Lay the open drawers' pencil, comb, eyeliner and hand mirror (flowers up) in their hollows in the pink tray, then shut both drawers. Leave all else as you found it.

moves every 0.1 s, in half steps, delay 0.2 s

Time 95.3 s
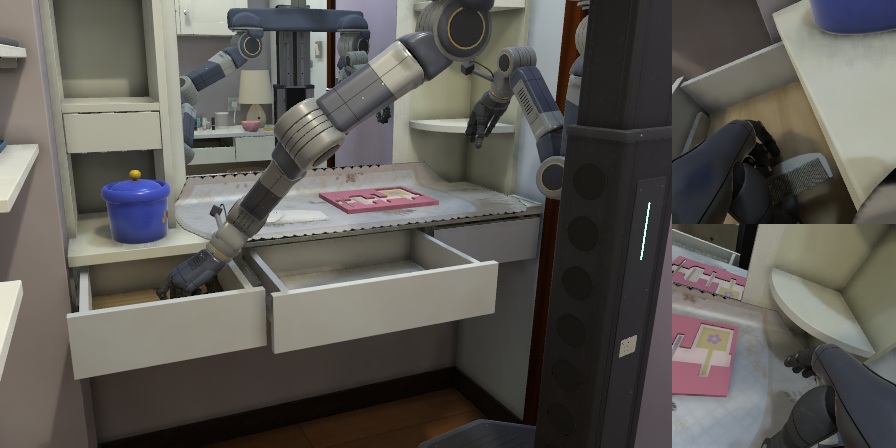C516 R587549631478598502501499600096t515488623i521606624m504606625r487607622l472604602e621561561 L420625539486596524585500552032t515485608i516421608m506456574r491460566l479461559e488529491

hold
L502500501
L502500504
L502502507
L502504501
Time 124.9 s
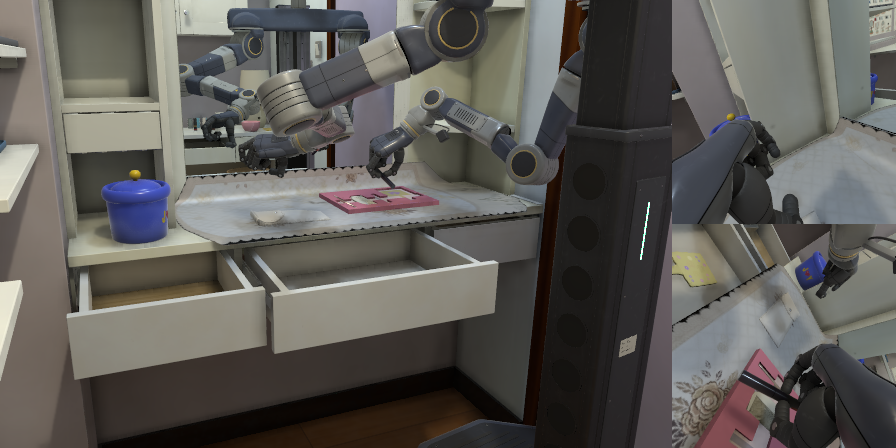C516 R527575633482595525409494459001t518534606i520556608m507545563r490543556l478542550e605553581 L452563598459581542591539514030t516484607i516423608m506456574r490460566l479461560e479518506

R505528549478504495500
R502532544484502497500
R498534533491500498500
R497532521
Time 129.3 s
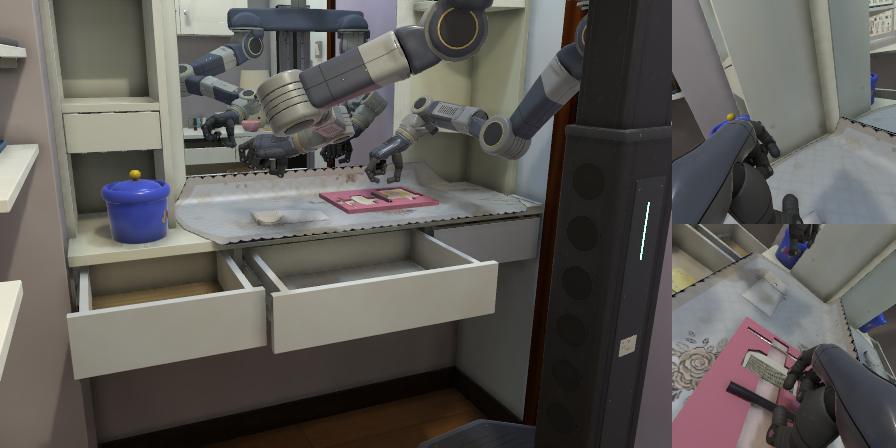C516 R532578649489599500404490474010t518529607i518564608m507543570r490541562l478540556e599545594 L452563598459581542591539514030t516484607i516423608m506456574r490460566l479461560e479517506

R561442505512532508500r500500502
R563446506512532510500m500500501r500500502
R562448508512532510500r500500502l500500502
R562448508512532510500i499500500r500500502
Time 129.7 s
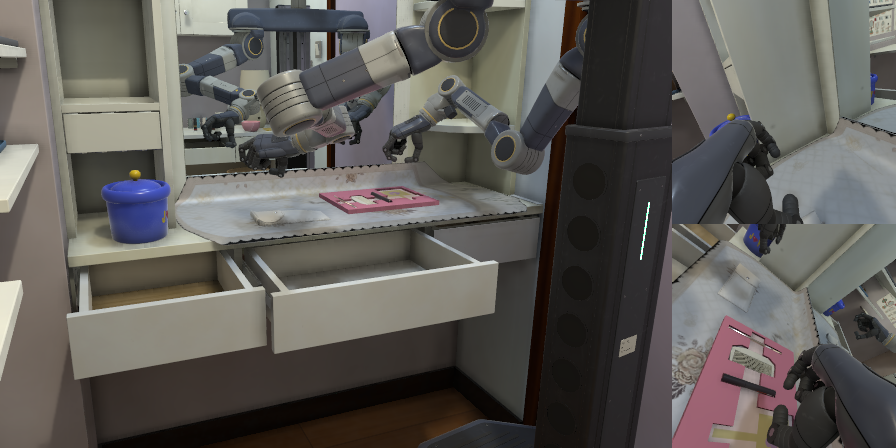C516 R547563651484598514401484500010t518529607i518565608m506543574r490541564l478540558e605552586 L452563598459581542591539514030t516484607i516423608m506456574r490460566l479461560e479518506

R563448506511532512500l501500501
R563450506511532512500
R562452508512532513500l501499501
R562454508511530515500
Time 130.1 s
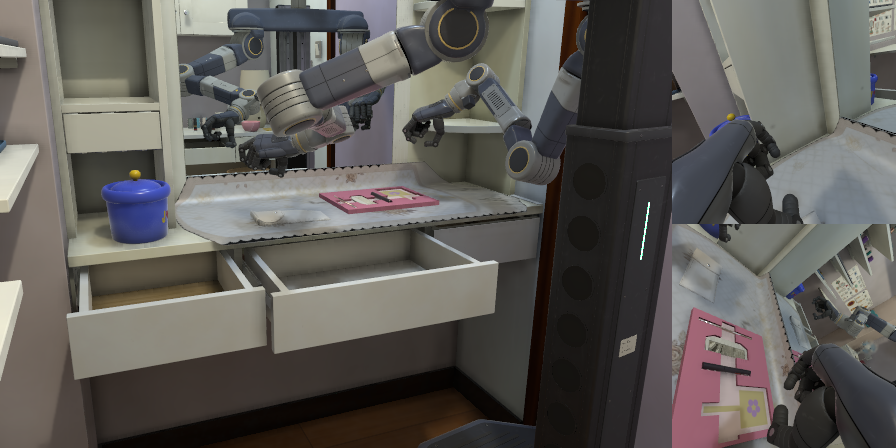C516 R560552653481594527406474522010t518529607i517565608m506543574r490541566l479540559e612556580 L452563598459581542591539514030t516484607i516423608m506456574r490460566l479461560e479518506

R562454508510528516500
R560456507510528516500
R557460507509528518500
R553462506509526518500
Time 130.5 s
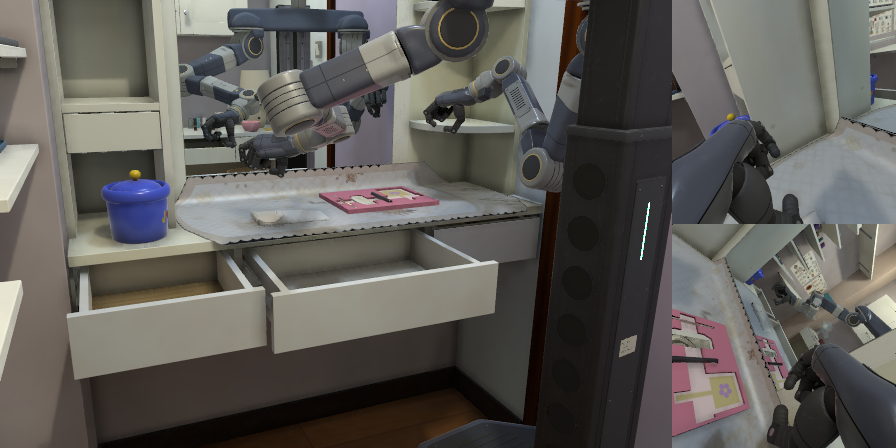C516 R572543655477589538415462537010t518529607i517565608m506543574r490541566l479539560e618559575 L452563598459581542591539514030t516484607i516423608m506456574r490460566l479461560e479518506

R549466505508522515500
R543470505507520514500
R536474504505516512500
R523486501502508507500
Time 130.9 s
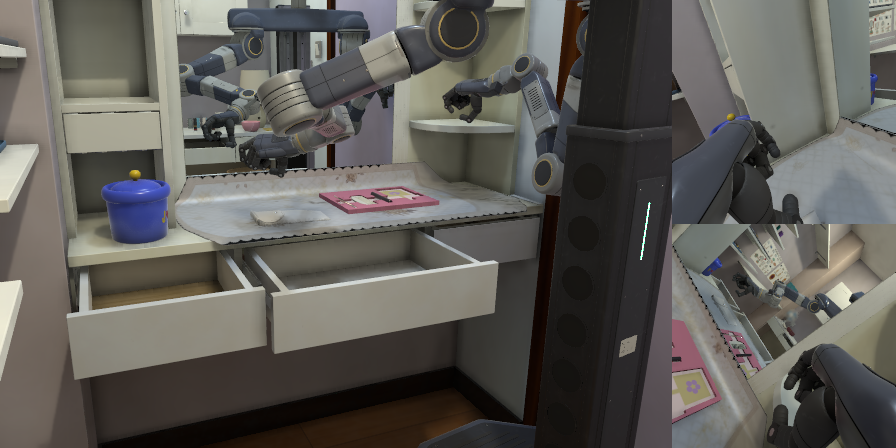C516 R583534657473583548430449550010t518529607i517565608m506543574r490541566l479539560e623561571 L452563598459581542591539514030t516484607i516423608m506456574r490460566l479461560e479518506

hold
hold
hold
hold
B500500501
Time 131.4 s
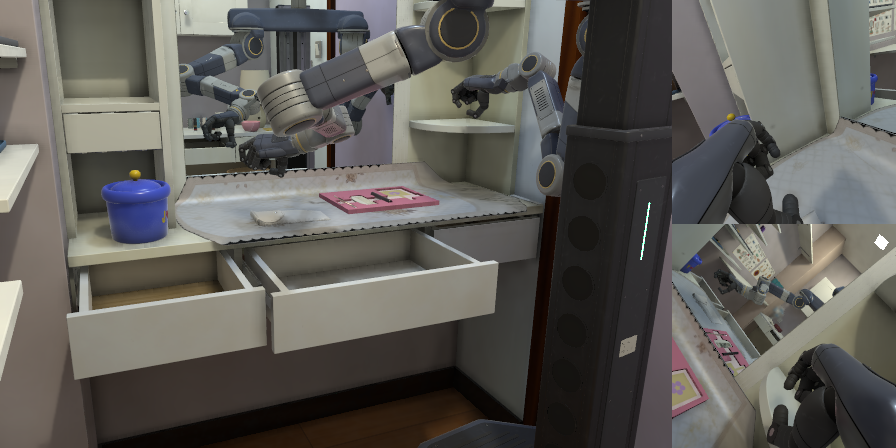C516 R584533657473583549432447551010t518529607i517565608m506543574r490541566l479539560e624561570 L452563598459581542591539514030t516484607i516423608m506456574r490460566l479461560e479518506

B498504507
B495512520
B492520534
B489527546
B486533557
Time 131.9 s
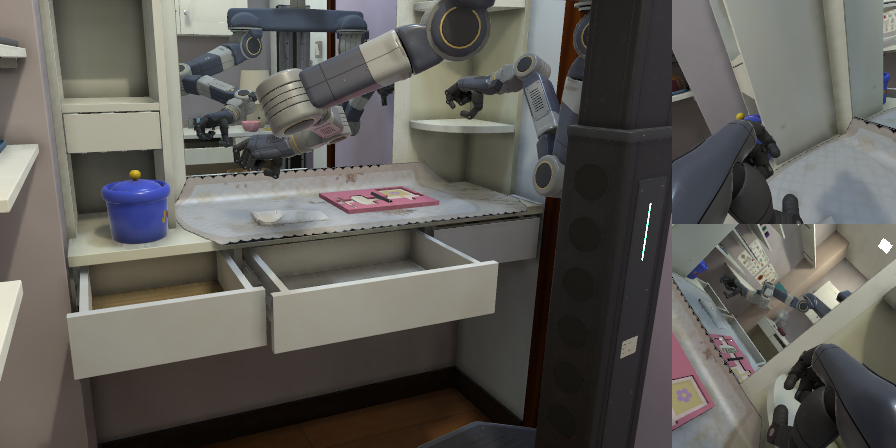C516 R571534651469583547428447546010t518529607i517565608m506543574r490541566l479539560e619561567 L443563582456581538590539521030t516484607i516423608m506456574r490460566l479461560e477518495

B483537565
B482540570
B481541572
B481540571
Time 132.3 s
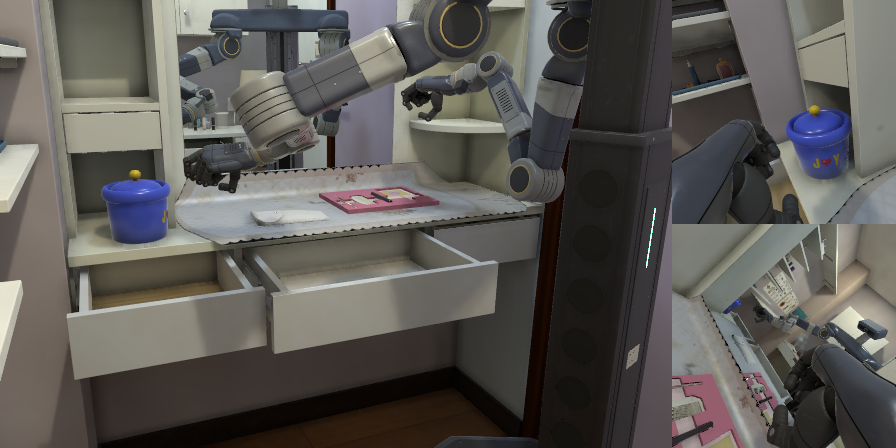C516 R539533629462583541421447532010t518529607i517565608m506543574r490541566l479539560e600561555 L426563539450581530585539536030t516484607i516423608m506456574r490460566l479461560e475518456

B482538567
B485535561
B487530552
B490523540
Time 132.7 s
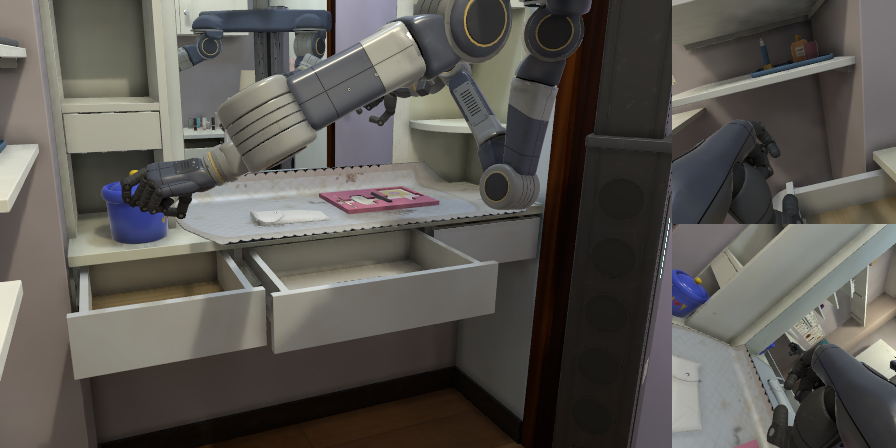C516 R506533594453583531416447514010t518529607i517565608m506543574r490541566l479539560e583561537 L415563480445581519575538554030t516484607i516423608m506456574r490460566l479461560e481518415

R504500505 B494515527
B497507513
hold
hold
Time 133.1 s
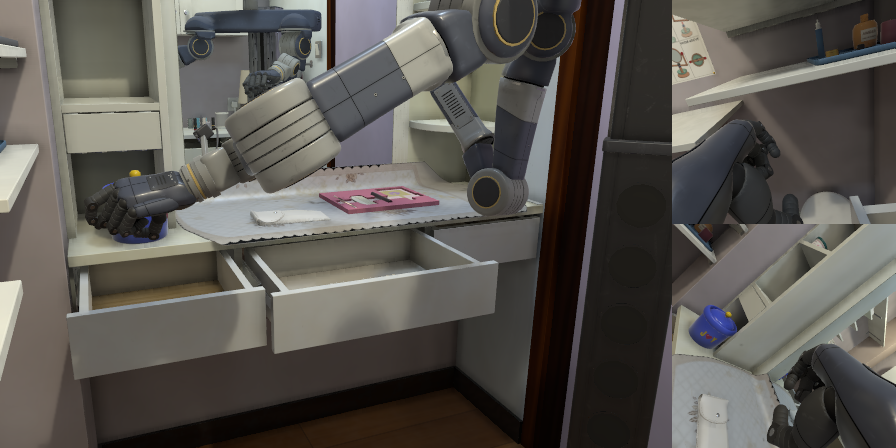C516 R498533582451583528415448508010t518529607i517565608m506543574r490541566l479539560e577561529 L415563463443581515571538559030t516484607i516423608m506456574r490460566l479461560e486518399

hold
hold
R504508486495508504500t500498500i500501500 L501498497
R508518479490516508500t499490501i499510500
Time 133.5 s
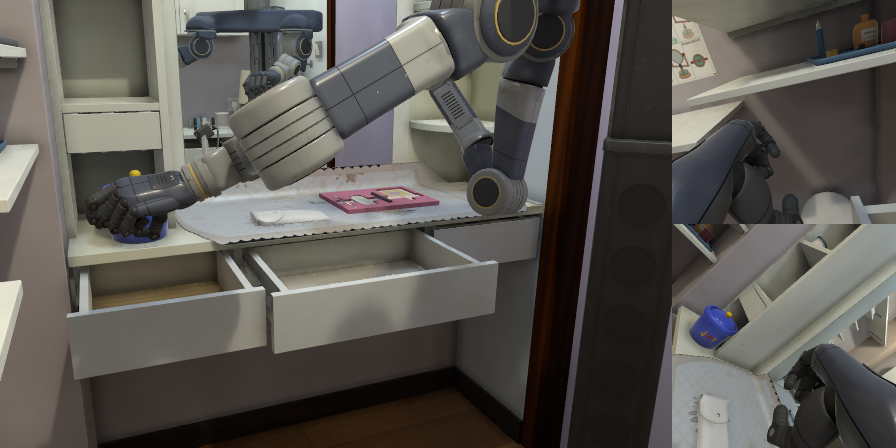C516 R498533583451583528415447508010t518529607i517565608m506543574r490541566l479539560e577561529 L415563464443581515571539559030t516484607i516423608m506456574r490460566l479461560e486518399

R510526472487520511500t498485504i498518506
R510530467485524513500t497483512i497522517
R509536463483526514500t499479516i499525515
R508540461482528514500t500478512i500516508
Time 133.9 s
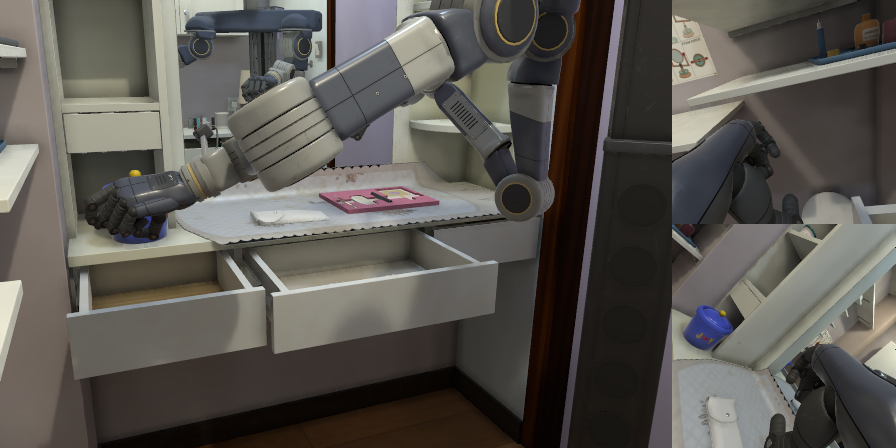C516 R499539577450582527422443526034t516515612i515583617m506543574r490541566l479539560e596562529 L415563464443581515571539559030t516484607i516423608m506456574r490460566l479461560e486518399

R506546462479528513500t503483505i501508502 L502500499
R505552463477528512500t499492501i500504500
R503556465477528512500t499497500
R502558468476526510500
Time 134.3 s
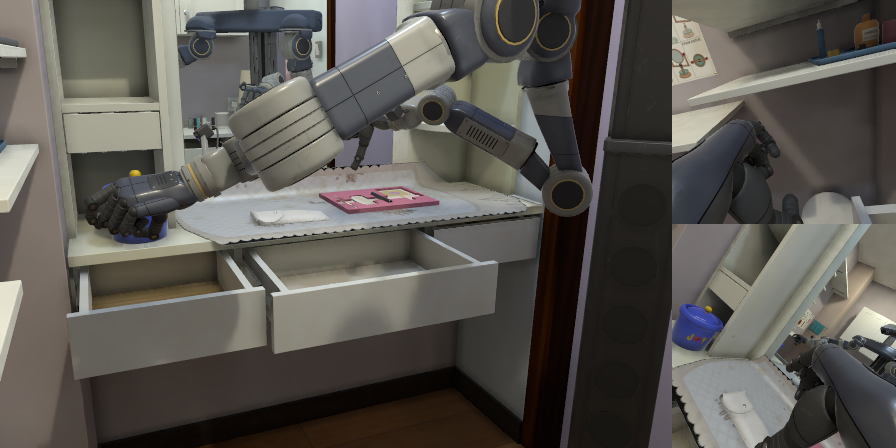C516 R500549568448581526435442550065t517492624i515601625m506543574r490541566l479539560e613559532 L415563464443581515571539559030t516484607i516423608m506456574r490460566l479461560e486518399

R501560472475524506500
R501562477472524503500
R499562479468522500500
R498562480470520497500
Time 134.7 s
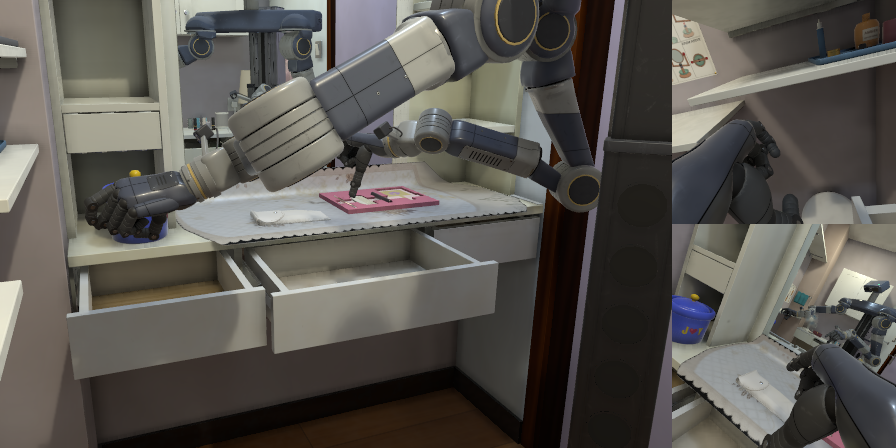C516 R500565561448584518451454574066t515492624i515602625m506543574r490541566l479539560e616558533 L415563464443581515571539559030t516484607i516423608m506456574r490460566l479461560e486518399

R496562482468518494500
R498562486468518492500
R496562487470516491500
R496564489470516491500
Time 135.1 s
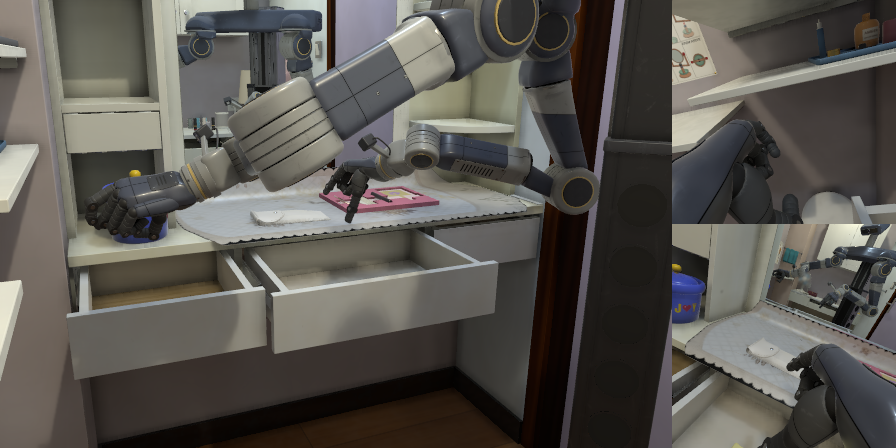C516 R499577557453588506460472587067t515491624i515602625m506543574r490541566l479539560e611560532 L415563464443581515571539559030t516484607i516423608m506456574r490460566l479461560e486518399

R499568490472516490500
R499570492478516490500
R500568494485514494500
R501564497491512497500
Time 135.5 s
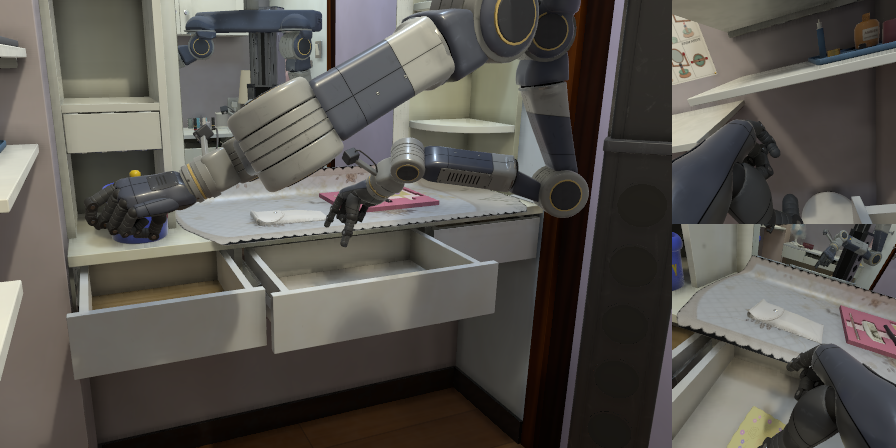C516 R498593554460591493470494595067t515491624i515602625m506543574r490541566l479539560e606561531 L415563464443581515571539559030t516484607i516423608m506456574r490460566l479461560e486518399

R502556499493510498500
R502544499496508499500
R503524501498506501500
hold
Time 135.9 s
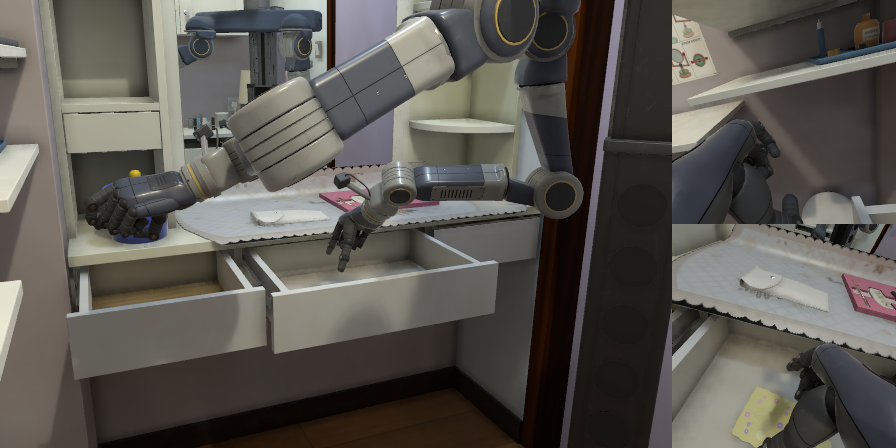C516 R498605554461591491477500597067t515491624i515602625m506543574r490541566l479539560e604561531 L415563464443581515571539559030t516484607i516423608m506456574r490460566l479461560e486518399

R503500501
hold
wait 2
R500516500
R499534503
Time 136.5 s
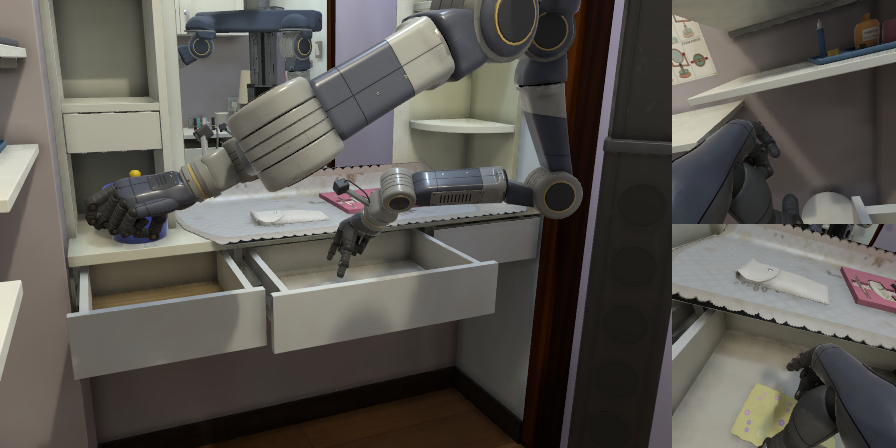C516 R498606554460591491479500598067t515491624i515602625m506543574r490541566l479539560e604561531 L415563464443581515571539559030t516484607i516423608m506456574r490460566l479461560e486518399

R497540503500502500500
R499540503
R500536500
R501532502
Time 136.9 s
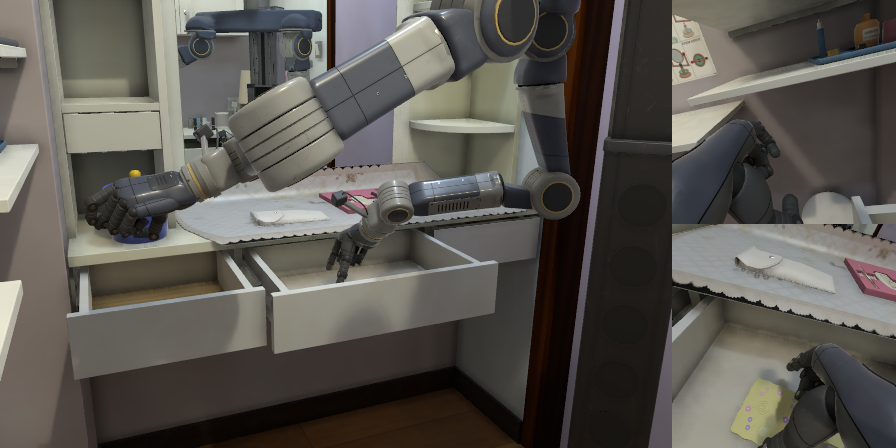C516 R498616554460591492480500598067t515491624i515602625m506543574r490541566l479539560e602562531 L415564464443581515571539559030t516484607i516423608m506456574r490460566l479461560e486518399

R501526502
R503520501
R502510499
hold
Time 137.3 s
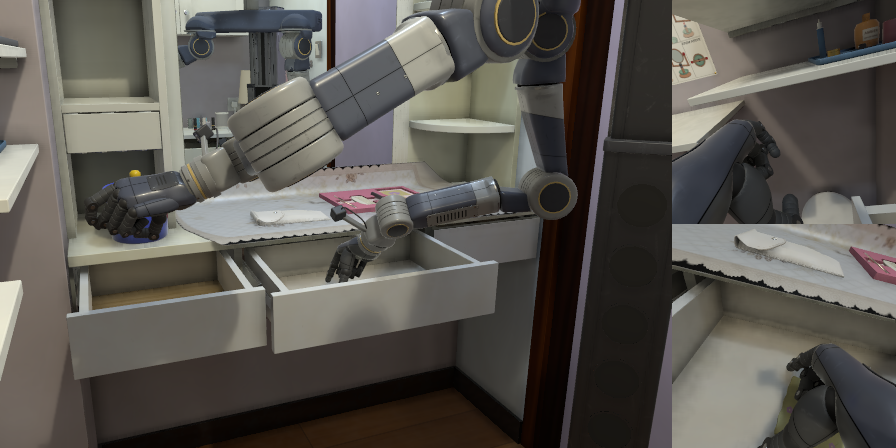C516 R498621554460591492480500598067t515491624i515602625m506543574r490541566l479539560e602562531 L415563464443581515571539559030t516484607i516423608m506456574r490460566l479461560e486518399

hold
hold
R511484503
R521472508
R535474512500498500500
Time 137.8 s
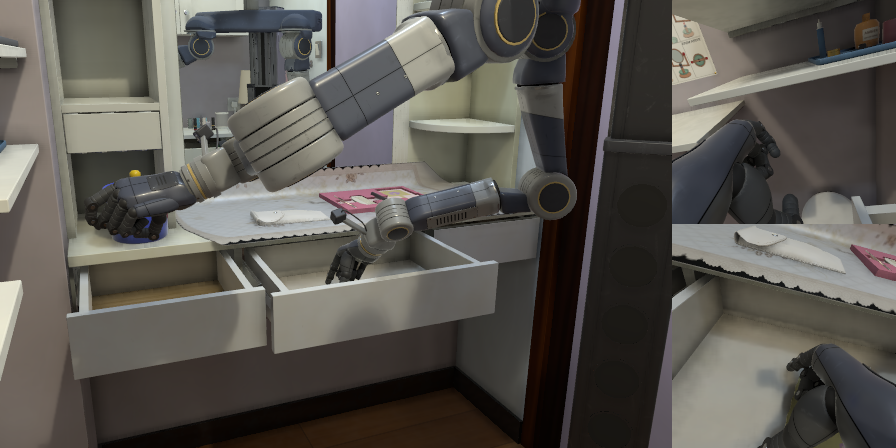C516 R498621554460591492479500598067t515491624i515602625m506543574r490541566l479539560e602562531 L415563464443581515571539559030t516484607i516423608m506456574r490460566l479461560e486518399

R546484512
R547494514500498500500
R542500513e537490505
R535506512
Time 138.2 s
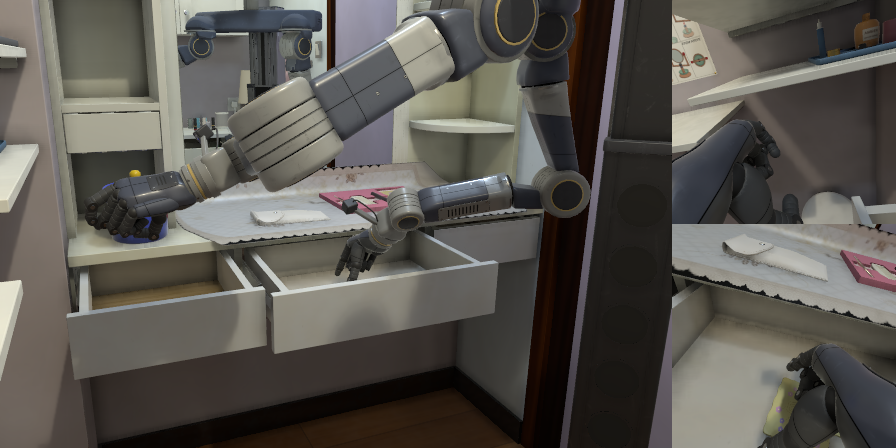C516 R506616557461591491478500598067t515491624i515602625m506543574r490541566l479539560e611560531 L415563464443581515571539559030t516484607i516423608m506456574r490460566l479461560e486518399

R528510508
R518508505
R507502502500498500500
hold
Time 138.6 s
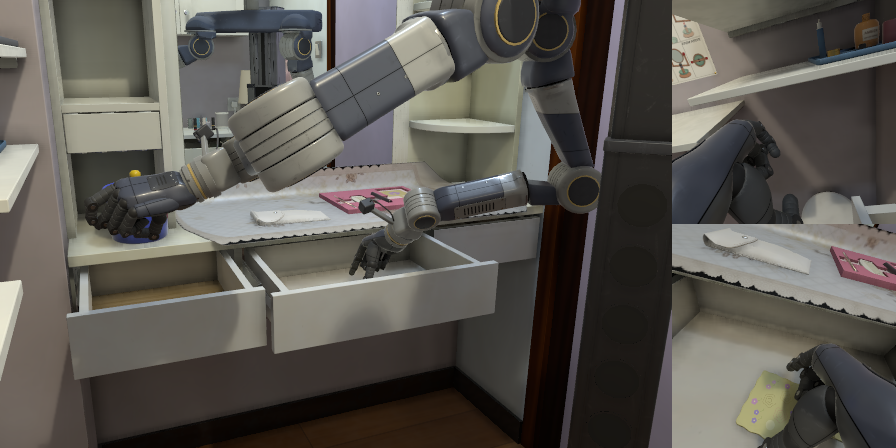C516 R513618559460591491478500598067t515491624i515602625m506543574r490541566l479539560e617558531 L415563464443581515571539559030t516484607i516423608m506456574r490460566l479461560e486518399

hold
R501508502500504500500
R501516504501506502500
R501516504501506502500
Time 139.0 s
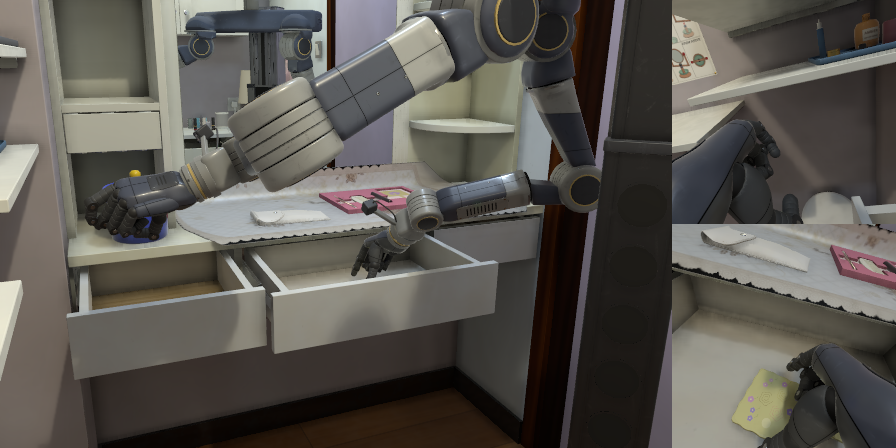C516 R512619559461592491478500598067t515491624i515602625m506543574r490541566l479539560e616558531 L415563464443581515571539559030t516484607i516423608m506456574r490460566l479461560e486518399

R499512504
R501506504498502501500
hold
R502500499
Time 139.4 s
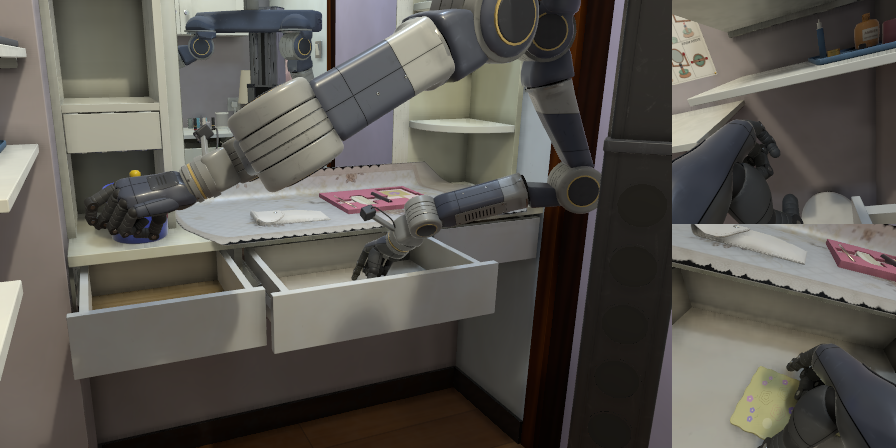C516 R512621560460591492481500598067t515491624i515602625m506543574r490541566l479539560e615558531 L415563464443581515571539559030t516484607i516423608m506456574r490460566l479461560e486518399

hold
hold
R501500502502500499500
R501502502
R500504500
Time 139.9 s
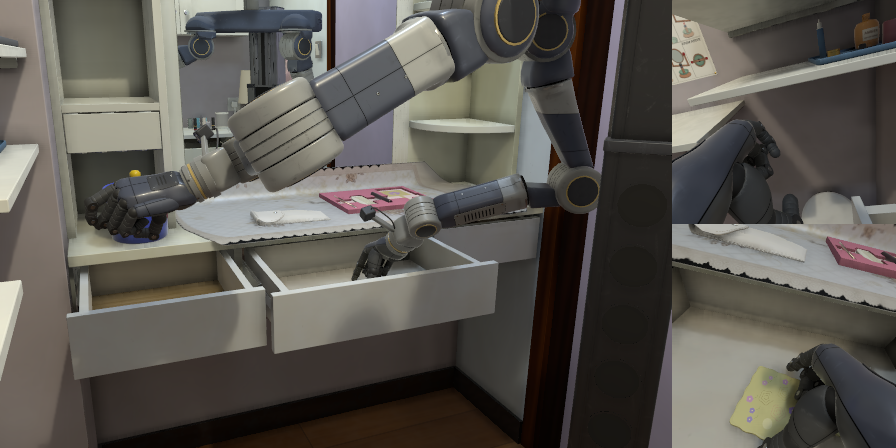C516 R512622560460591493481500598067t515491624i515602625m506543574r490541566l479539560e615559531 L415563464443581515571539559030t516484607i516423608m506456574r490460566l479461560e486518399

R500506500
R502506499
R503506501
R503508501
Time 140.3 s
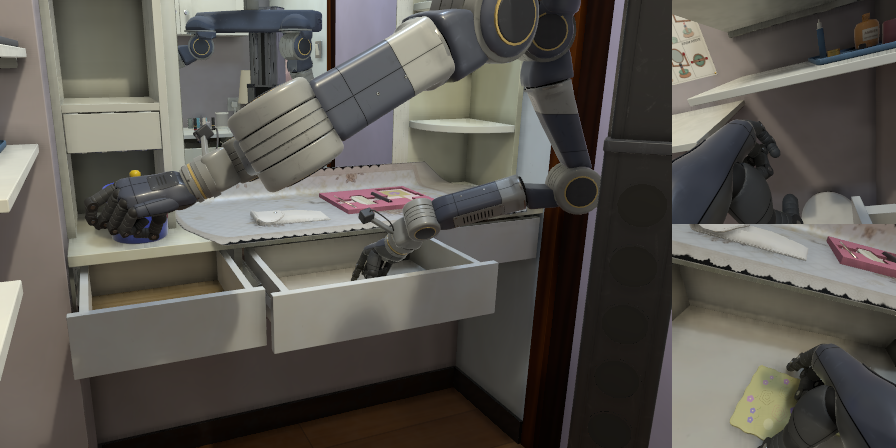C516 R512623560460591493481499598067t515491624i515602625m506543574r490541566l479539560e614559531 L415563464443581515571539559030t516484607i516423608m506456574r490460566l479461560e486518399

R502508499
R502500499
Rt499502501
hold
